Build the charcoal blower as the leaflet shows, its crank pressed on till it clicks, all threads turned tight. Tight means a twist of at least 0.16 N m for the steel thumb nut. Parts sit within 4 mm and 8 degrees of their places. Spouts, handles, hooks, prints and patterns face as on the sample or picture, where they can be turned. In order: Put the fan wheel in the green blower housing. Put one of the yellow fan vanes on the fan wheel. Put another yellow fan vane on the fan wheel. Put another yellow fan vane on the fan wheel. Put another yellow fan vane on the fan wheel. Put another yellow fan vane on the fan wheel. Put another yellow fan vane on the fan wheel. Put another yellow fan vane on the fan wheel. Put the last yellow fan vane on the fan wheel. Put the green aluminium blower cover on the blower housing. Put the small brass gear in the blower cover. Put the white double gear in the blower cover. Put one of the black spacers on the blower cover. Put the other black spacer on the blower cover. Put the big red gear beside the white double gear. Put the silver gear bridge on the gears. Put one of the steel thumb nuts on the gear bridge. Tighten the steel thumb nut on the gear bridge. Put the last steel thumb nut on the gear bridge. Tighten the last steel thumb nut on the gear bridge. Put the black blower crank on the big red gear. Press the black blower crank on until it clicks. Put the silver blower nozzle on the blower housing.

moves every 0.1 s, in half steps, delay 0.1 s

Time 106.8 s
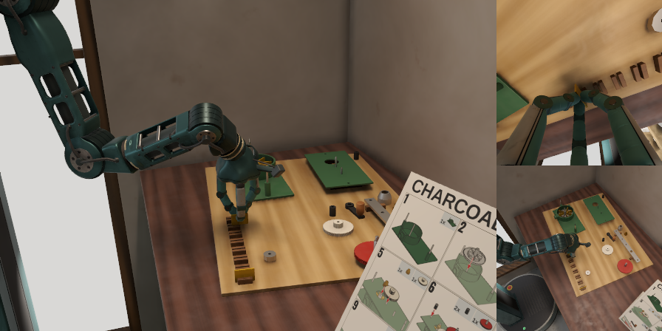C521 R488626507498599510421504439000t500493650i509505653m494503651e414588504

R502460533500488500500
R505464552498482498500
R506470568498476498500
R506478587496470497500
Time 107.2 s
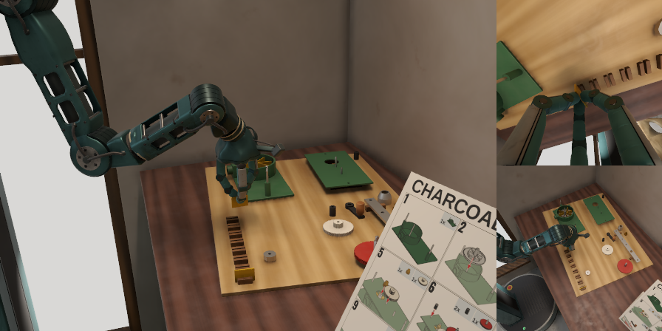C521 R489618517498600509429505430000t500492650i509505653m494503651e417587506

R508484601496464497500
R508490611496462497500
R507492613497462495500t500508496i483490489m513492491
R507494613499464496500
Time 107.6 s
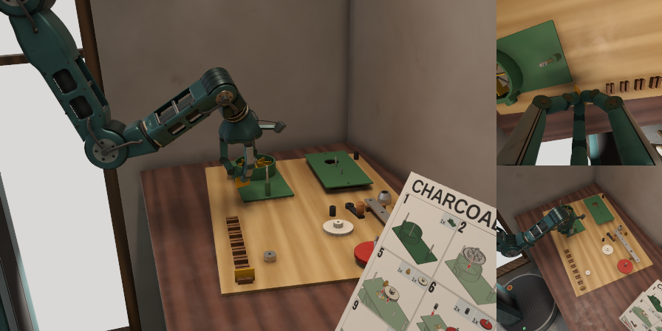C521 R490616539499600505450503413000t500492650i509505653m494503651e422585513

R507494613498464498500t500509496i482489488m515491490
R507494613496466497500t500511494i480488486m517490488
R508496607496468497500i479488485m518490487
R507502595498474498500
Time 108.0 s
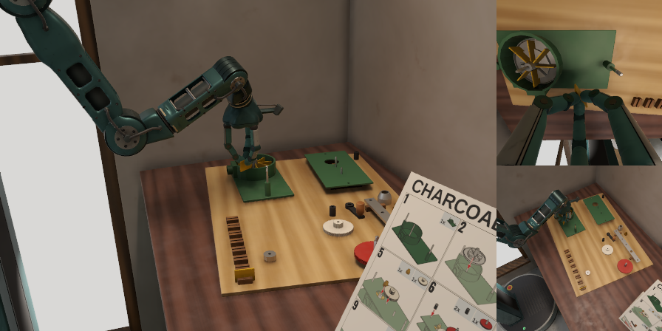C521 R492615562499600501473501404000t500493650i509505653m494503651e430581523

R505510580498478498500
R503518560498484500500
R504522543500488500500
R502524523
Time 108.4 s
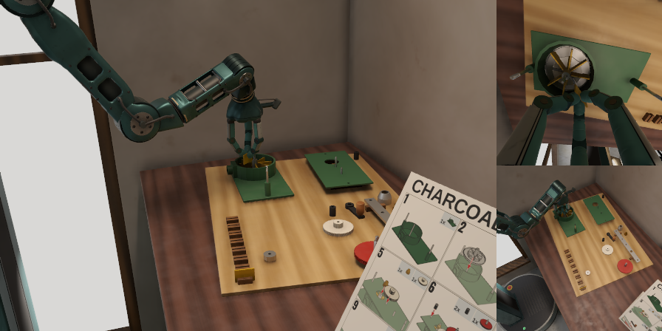C521 R493618576500600500486499401000t500493650i509505653m494503651e434577530

R500524510t500506497i485491491m512493492
R500520502500498498500
R500514500
R500506500500500500500i484491490
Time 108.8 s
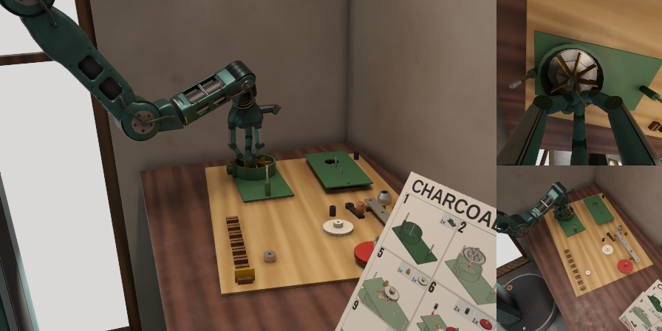C521 R493622577500600500487500401000t500492650i509505653m494503651e433577530

hold
hold
R500502500498502498500
R500504500497502493500
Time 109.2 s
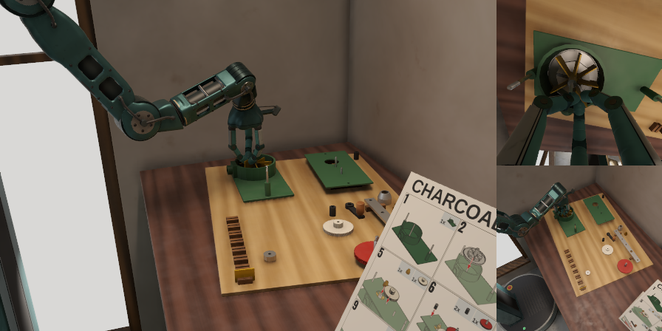C521 R493623578501600499487499401000t500492650i509505653m494503651e433578530

R498508502494502491500
R498512502494500491500
R498514502495496495500
R500514500498492498500
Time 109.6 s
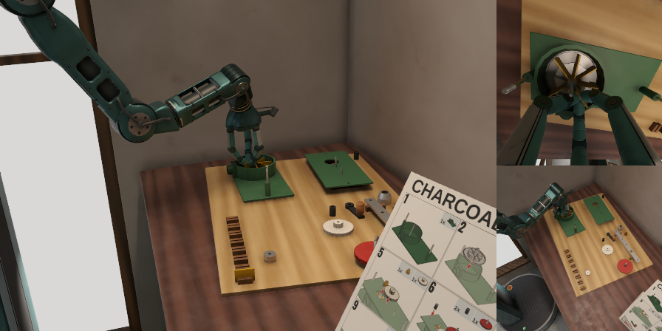C521 R493625578506600496486497401000t500492650i509505653m494503651e431579531

R502510498500492498500
hold
Rt500508496i483490489m513492491
R500502500t500507496i484491490m512493492
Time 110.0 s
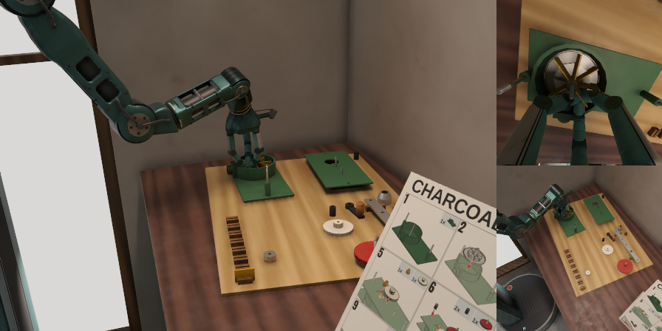C521 R493626578507600496490497401000t500493650i509505653m494503651e430579530

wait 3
R500498500t500503498i489494493m508495495
Rt500498501i497498497m500500499
Rt500494502i503501499m494503501
Rt500493502i503502499m493504501
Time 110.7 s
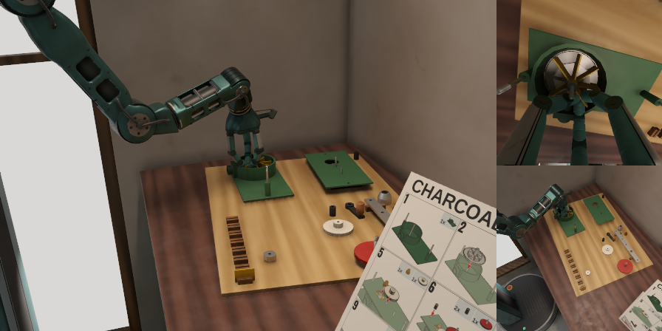C521 R493626578507600496490496401002t500491651i510506653m493504651e430579530

Rt500493502m493504501
R500494500
R500488500t500495502m494504502
R500484500i500500501
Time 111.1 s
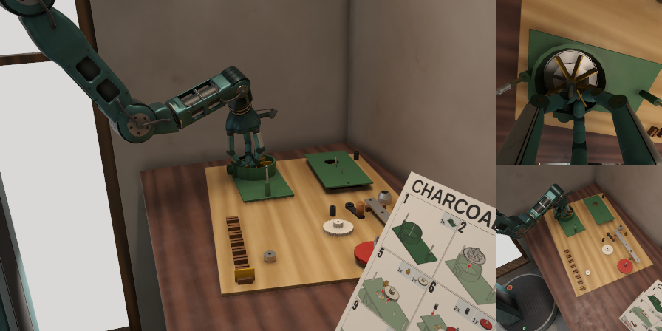C521 R493625577507600496490496401012t500486652i513507652m488507652e431579531

R500484500t500499501m499501501
R500490500t500502499m502499500
hold
hold
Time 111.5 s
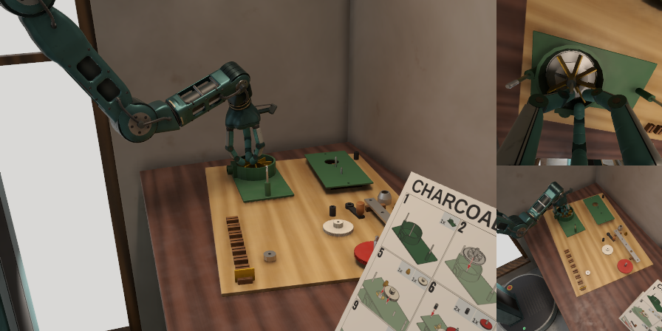C521 R493623578507600496490496401014t500484653i513507653m486508653e431579531

R502498498505510507500t500503500i497498500m503498500
R503498496510518514500t500505500i495497500m505497500
R503498496508516512500
Rt500505500i495497500m505497500
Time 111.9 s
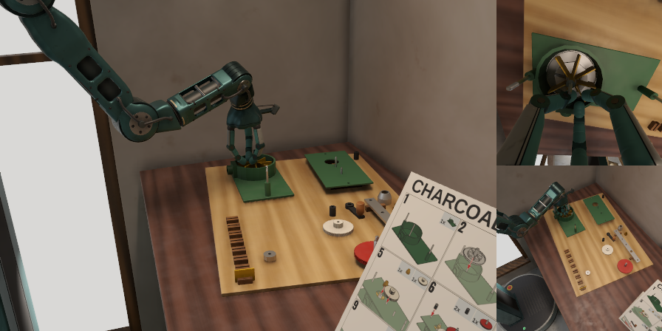C521 R493622577501600499483500402006t500488652i510506653m490506653e432578530

R500504500t500505500i495497500m505497500
R500508500t500505500m505497500
R498512500t500503498i495497497m505497497
R498514502t500505498i492495496m507496496
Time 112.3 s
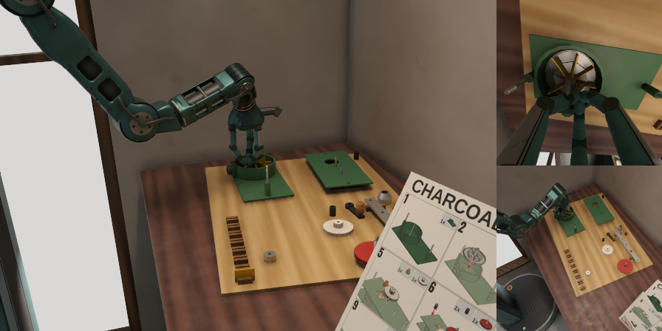C521 R493623577500600500481500402000t500492653i507504654m493504654e432578530

R498516502m507496496
R497514504t500505498
R498512502t500507496i490494494m510494494
R498514502
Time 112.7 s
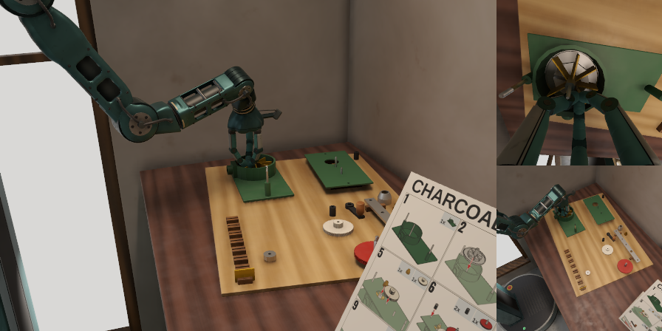C521 R493625578500600500481500402000t500492653i506504654m493504653e432578530

R498514500
R498512500t500507497
R498504500
R498494500
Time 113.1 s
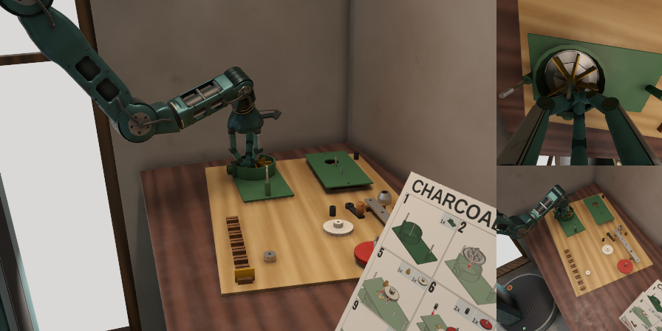C521 R493625578501600500481501402000t500492653i506504653m494504653e432578530

R498484500
R498478500
R500482500t500508496i489494494m511494494
Rt500509496i487493493m512493493
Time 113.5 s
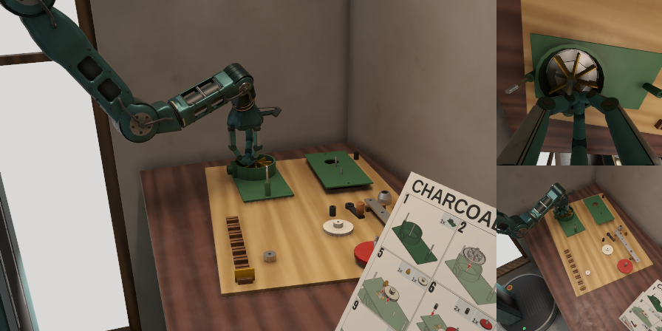C521 R493623578500600500481500402000t500492653i506504653m494504653e432578530

Rt500510495i486492492m513492492
Rt500511494i485492491m514492491
R500500500
R500494500t500506496i491495493m509495494
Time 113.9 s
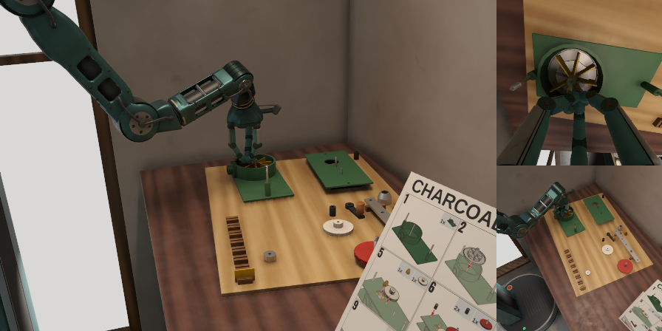C521 R493622578500600500481500402000t500493653i506503654m494504653e432578530

R499490496t500496498i502501497m499501497
R501484486500502500500t500490500i509505499m492505499
R499484471500504500500t500490500i509505500m491505500
R499484451500506500500
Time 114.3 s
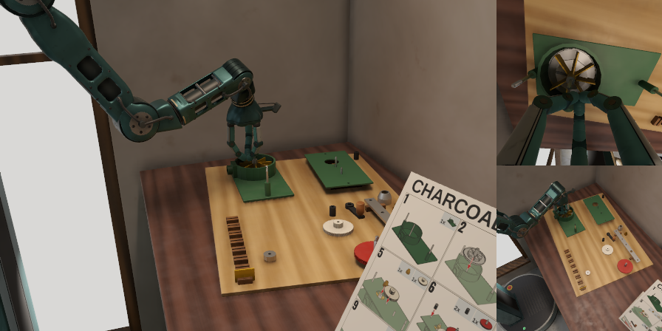C521 R493619576500600500480500402008t500486652i510506652m490506652e432579529

R498486435500508500500t500498500
R500492414500512500500m499500500
R499498398500514500500
R499504388500516502500
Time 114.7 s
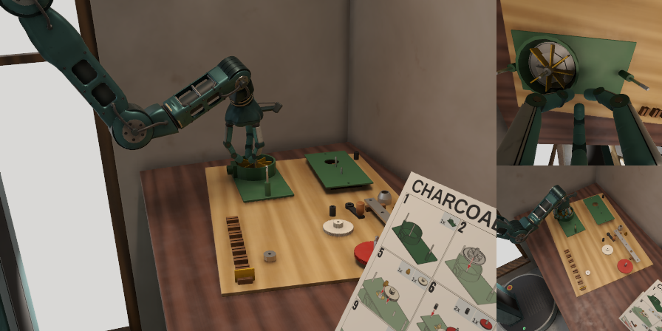C521 R492617561500600501473501404019t500482652i515509653m485509652e428582521

R499506386500518502500
R499508384498520500500
R499508384498520500500
R499506386498520502500
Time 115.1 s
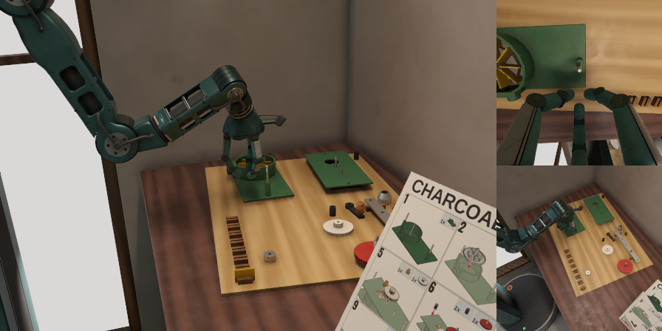C521 R492618536501600501461501408019t500482652i515509653m485509652e423585512

R499506384498522502500
R500506382498524500500
R499508384500524500500
R499508384500524500500
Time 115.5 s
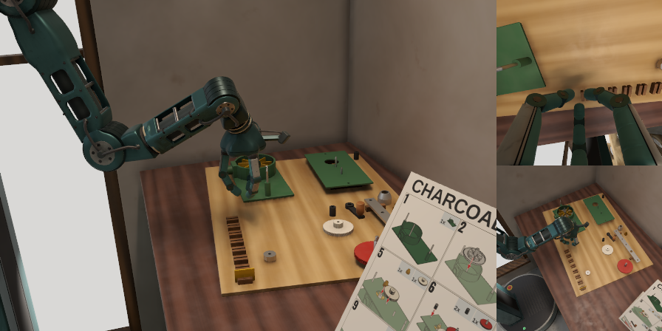C521 R492619515500600500448500414019t500482652i515509653m485509652e422586506

R499506384498522500500
R499506384498522500500
R499506386498522500500
R499508386498522502500
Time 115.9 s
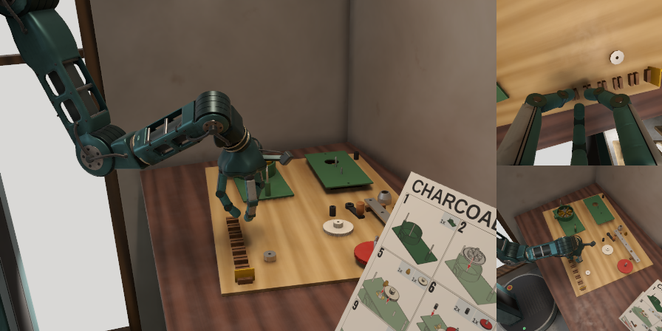C521 R492621491500600501435501424019t500482652i515509653m485509652e422585498

R499508388498520502500
R500510400498516500500
R499512416498514500500
R500512435498512500500
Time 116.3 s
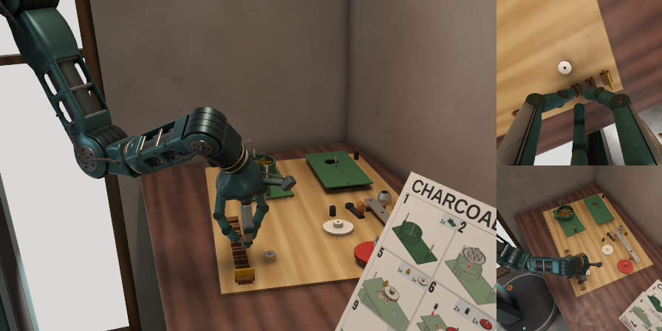C521 R491623465500600500424500435019t500482652i515509653m485509652e425582488

R499512453500508500500
R499510473500504500500
R500508488
hold
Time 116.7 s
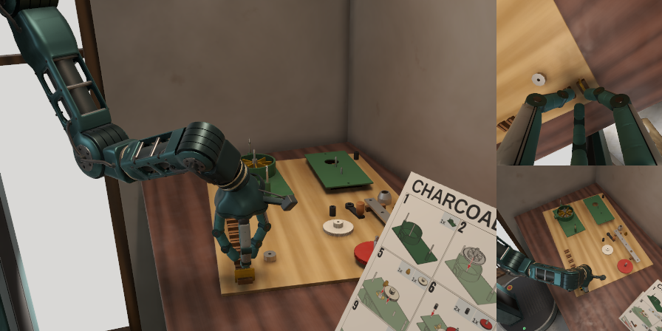C521 R491625457500600501420500439019t500482652i515509653m485509652e426580484

R500502500
hold
hold
R500502498504500501500
R501506496508500500500
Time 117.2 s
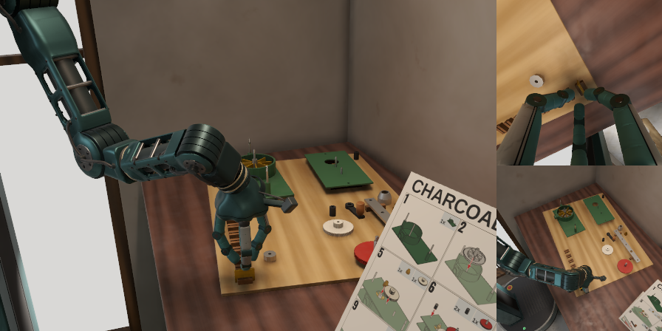C521 R491626456500600500420500439019t500482652i515509653m485509652e426580484

R499512494512500500500
R499518494514498501500
R501516496
R500512498504500501500
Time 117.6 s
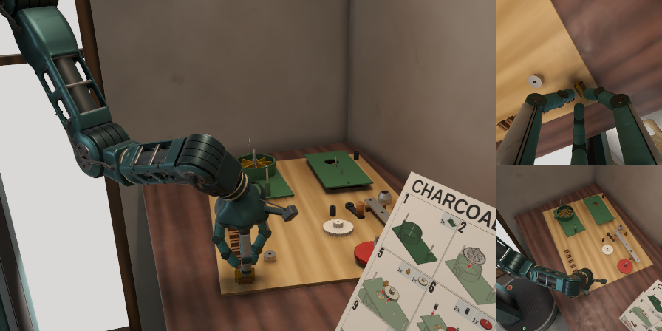C521 R491628456499600508421504439019t500482652i515509653m485509652e427579482

hold
R500502500
hold
hold
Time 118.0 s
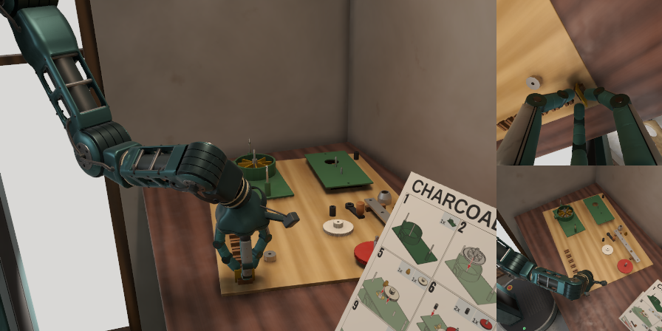C521 R491630455499600510421505439019t500482652i515509653m485509652e427578481

R500502500t500502500i497498500m502499500
R500502498500502500500t500505500i495497500m504498500
Rm504498500
R500500500t500505500i495497500m504497500
Rt500505500i495497500m504497500
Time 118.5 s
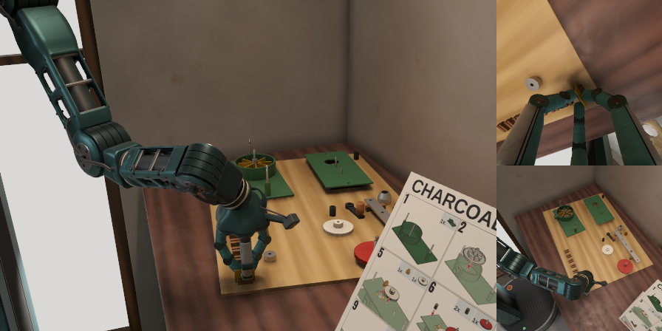C521 R491630455499600510420505440010t500487652i511506653m488507653e427578481

Rt500505500i495497500m505497500
Rt500505500i499500499m501500500
Rt500506499
R500496500t500505497i492495495m506496496
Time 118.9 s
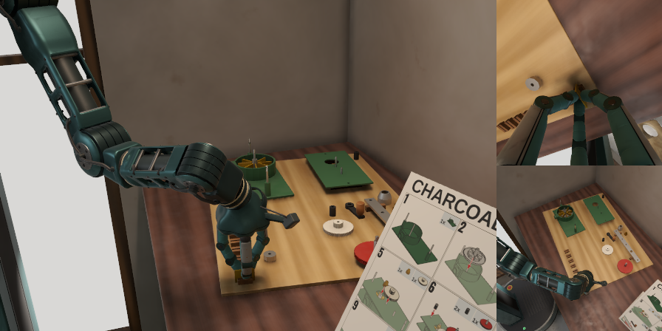C521 R491630455499600510420505440005t500490653i510506654m491505653e427578481

R500488500t500509494i484491491m514492492
R500478502498496498500
R500472508497490495500t500510495i483490491m512493493
R501468518494482491500t500510495i482490490m513492492
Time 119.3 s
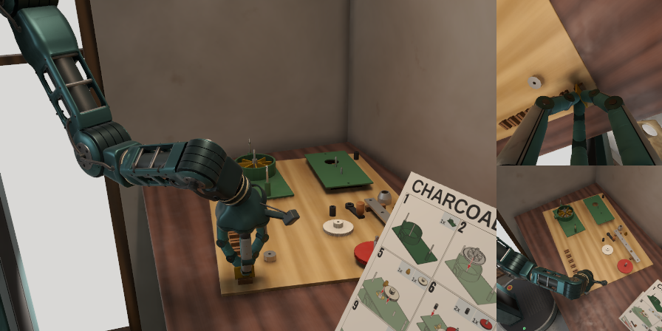C521 R491627455500600509421506438001t500493652i509505653m494504652e427578481

R501468529492474486500
R499474538489464482500t500510494i482490489
R499480547486456477500
R500488555482448474500
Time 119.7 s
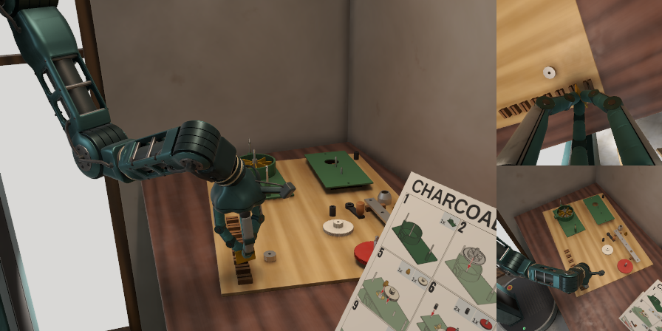C521 R492621462510599503437509423000t500493652i509505654m494504652e423582486

R500492557480444474500t500511493i480489487m515491490
R499494559480444474500t500513492i479488485m517490488
R499496559478444474500t500514492i477487484m519489487
R499496559477444473500
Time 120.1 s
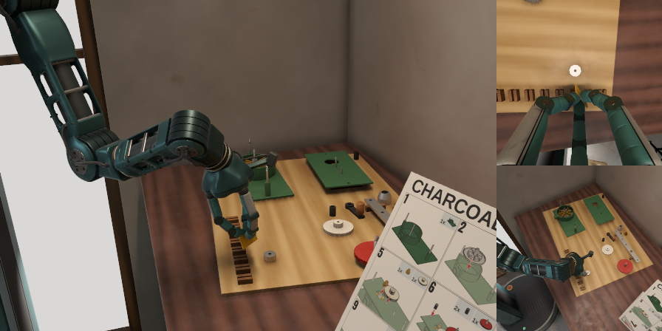C521 R492619472527596497469506405000t500493651i509505653m494504652e419585492

R499496559475444473500t500514492
R502494557475446473500
R502494557472446474500
R501494559470446476500
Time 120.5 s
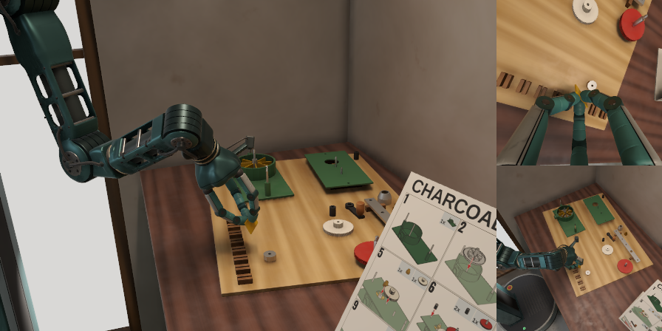C521 R493618486550587495513487402000t500493651i509505653m494503652e411588500

R501496561470444476500
R501496561470446476500
R501494561468446478500
R503494562465446479500
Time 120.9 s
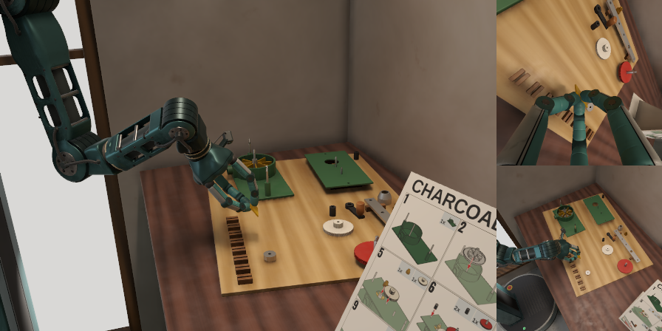C521 R493617497563577498541464416000t500493651i509505653m494503652e406589504

R502494564465446481500
R502494565464448483500
R502494565462448485500
R504492566462446487500
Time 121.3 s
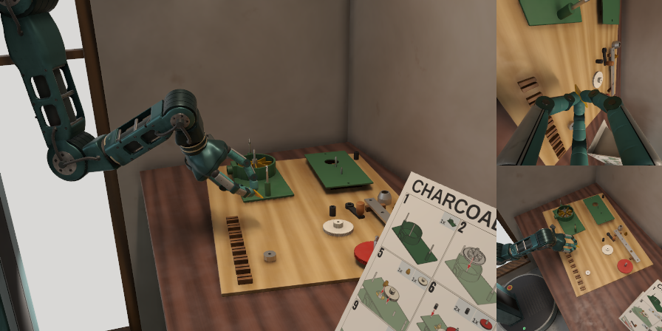C521 R494615511573568506561439449000t500493651i509505653m494503652e403590508

R504492568462446487500
R503492570462448487500
R503492570459448488500
R503490570459448488500
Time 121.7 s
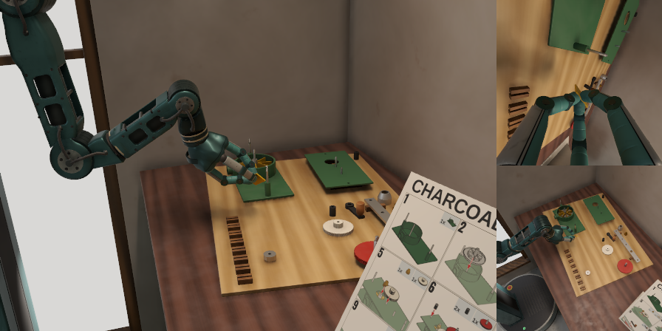C521 R495614525575564516566425494000t500493651i509505653m494503652e403590510

R503492570459448490500
R503492570461448491500
R505492570461448491500
R505492570459448492500
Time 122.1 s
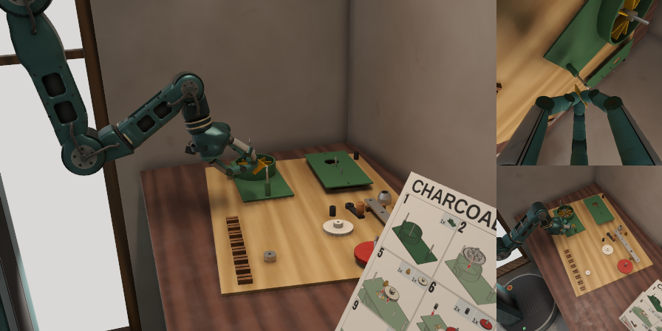C521 R495612542571565526550426545000t500493651i509505653m494503652e408589515

R505490570458448494500
R505490570460448497500
R503492570460448499500
R504492568459448502500
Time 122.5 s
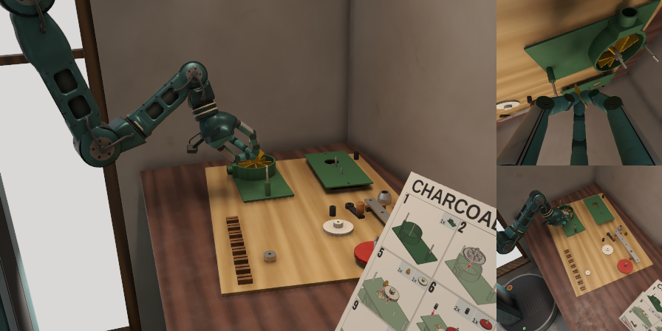C521 R496610557563571532524444579000t500493651i509505653m494503652e414587523

R506490566460448507500
R506490564461448513500
R505490562460450517500
R505492560461450521500
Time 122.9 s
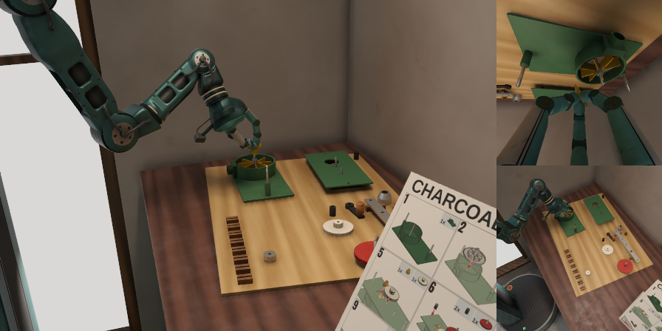C521 R497609569548582531497467594000t500493651i509505653m494503652e421583531

R504492554465454522500
R504494531477472516500
R500498512
R498500500500498500500
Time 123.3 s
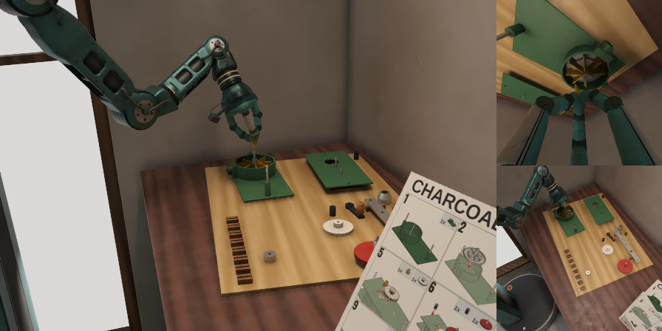C521 R497607579527594520471488595000t500493651i509505653m494503652e430574543

hold
hold
R505498519486484512500
R507498540473468525500
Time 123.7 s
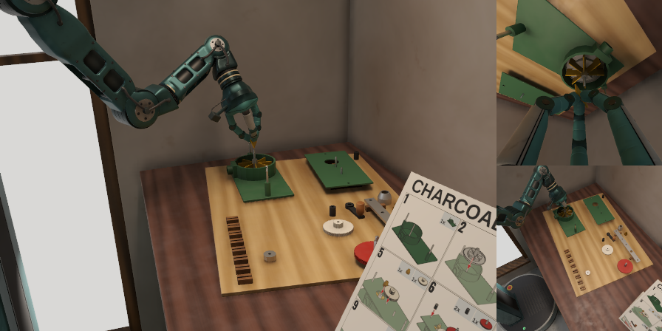C521 R497608579527594520469488594000t500493651i509505653m494503652e431573544

R508504546470464529500
R505514538475468524500
R503524527482476519500
R501532516487484514500
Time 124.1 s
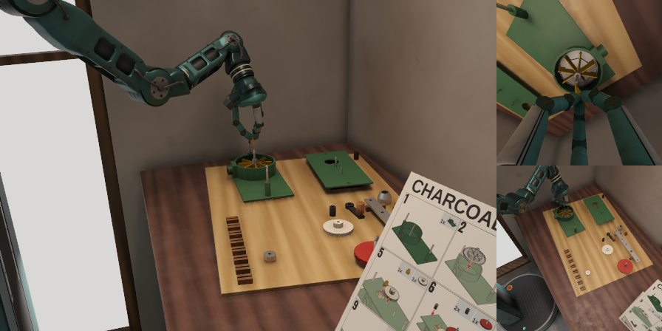C521 R498609587507600506450498587000t500493651i509505653m494503652e438563553

R499542508493492507500
R499546504
R500542502500500500500
R500534500
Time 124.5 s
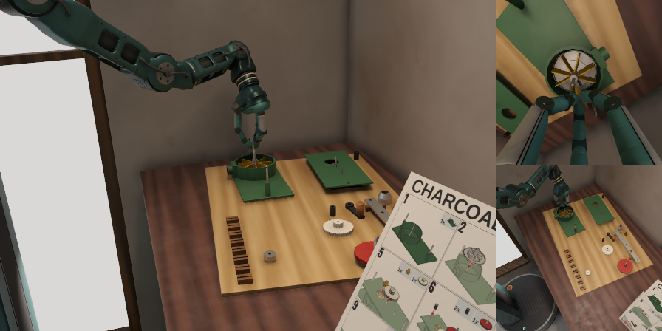C521 R498618589500600500444500583000t500493651i509505653m494503652e441557557

R500522500
R500514498
R500506500
hold
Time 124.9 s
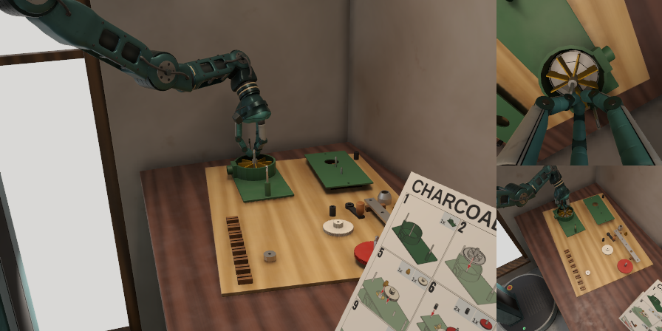C521 R498622589500600500444500583000t500493651i509505653m494503652e441556558

R500500500
hold
hold
R502502500499500504500
R504504501499500508500
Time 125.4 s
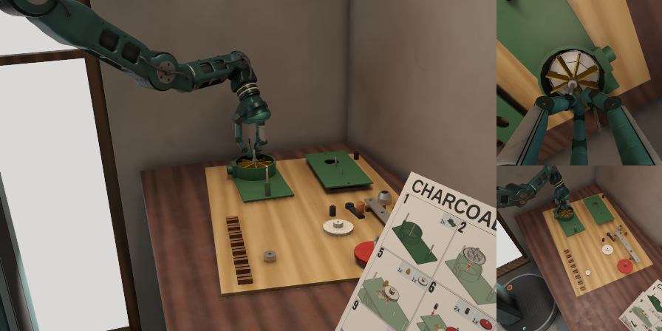C521 R498623589500600500444500583000t500493651i509505653m494503652e442555558

R506506503500500510500
R504510501500500510500
R500512500500494510500
R498510500499490506500
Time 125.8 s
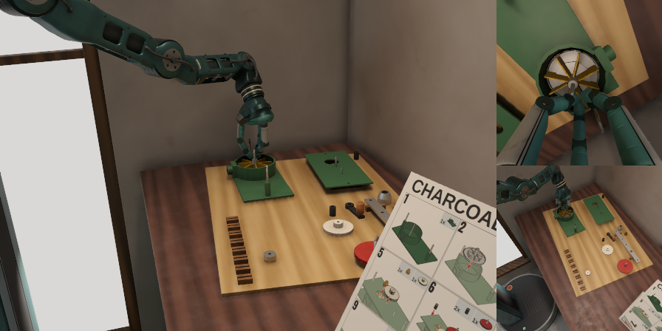C521 R498624589493600500444497583000t500493651i509505653m494503652e446548560

R498508500500486502500
R496508499500486500500
R496506499500490500500
R498504500
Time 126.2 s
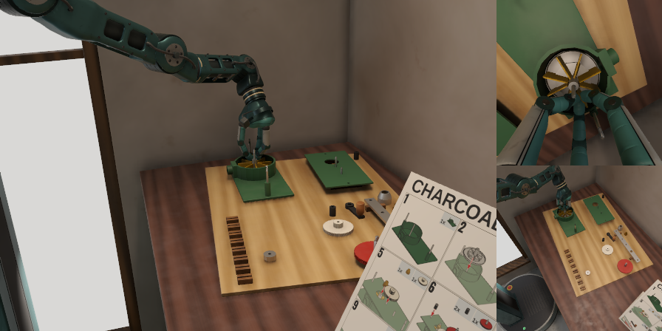C521 R498626589491600499436495577000t500493651i509505653m494503652e446549560

R500504500
hold
hold
hold
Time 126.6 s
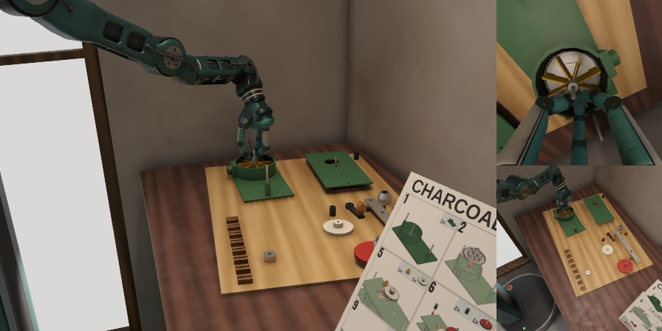C521 R498627589491600498436495576000t500493651i509505653m494503652e446549560

R500500500t500512493i479488486m516491488
R500498500t500504496i488493492m507496494
Rt500495500i499500497m497502499
Rt500493501i503502499m494504501
Rt500492502i503502499m493504502
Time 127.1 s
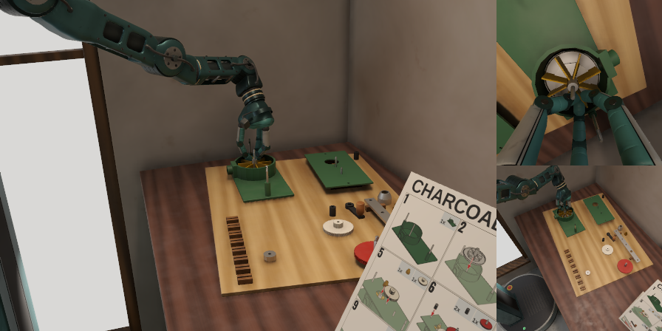C521 R497626589491600498436495576003t500491651i510506653m493504651e446549560

Rt500493502i503502500m493504502
R502494500t500494502i501501500m493504502
R502488500t500494502m493504503
R502484498
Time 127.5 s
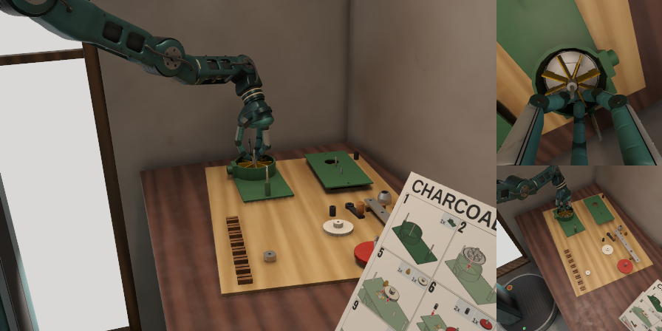C521 R497625590491600498435495576012t500485652i513507652m488507652e445550560

R500486498
R498490498t500501500m502499500
Rt500503499m503498499
hold
